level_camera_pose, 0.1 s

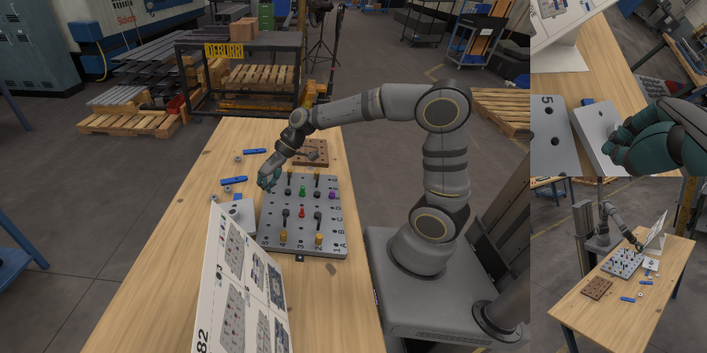R 10 501 588, -1 100 0, -90 -1 -44, 0, tips 12 46 100, 18 44 105, 3 44 105. Base. Camera 633, -1 61 79, 100 1 0
R502625397499600500410499456000t500500500i500500500m500500500 B500500500

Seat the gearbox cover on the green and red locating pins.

R502626397500600500410500456000t500491502
